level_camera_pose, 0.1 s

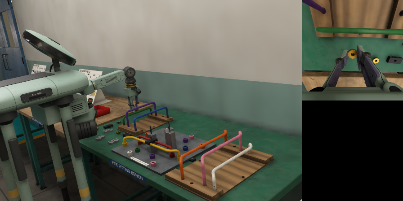R -185 577 1926, 0 100 0, -77 0 -64, 24. Base. Camera 652, -4 27 96, 99 13 0
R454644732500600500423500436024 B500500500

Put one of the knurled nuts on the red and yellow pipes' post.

R455634726500600500428500430001
